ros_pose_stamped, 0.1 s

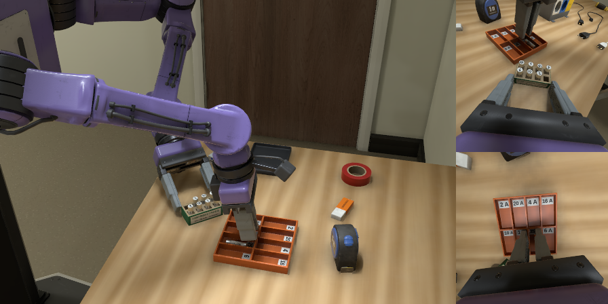R 630 -7 842, 18 4 -98, 24 -97 0, 17. L 491 62 821, 63 -56 -54, -66 -75 0, 72. Camera 877 -688 1486, -32 77 -55, 93 38 -1
right_pose: {position: {x: 0.6298, y: -0.0074, z: 0.8424}, orientation: {x: -0.988, y: -0.122, z: -0.092, w: 0.011}}
right_gripper: {position: 0.0169}
left_pose: {position: {x: 0.4912, y: 0.0617, z: 0.8214}, orientation: {x: 0.822, y: -0.312, z: 0.447, w: 0.169}}
left_gripper: {position: 0.0725}

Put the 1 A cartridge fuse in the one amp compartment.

right_pose: {position: {x: 0.6084, y: 0.0052, z: 0.8575}, orientation: {x: -0.955, y: -0.253, z: -0.148, w: 0.041}}
left_pose: {position: {x: 0.4910, y: 0.0617, z: 0.8215}, orientation: {x: 0.821, y: -0.312, z: 0.447, w: 0.168}}
left_gripper: {position: 0.0625}
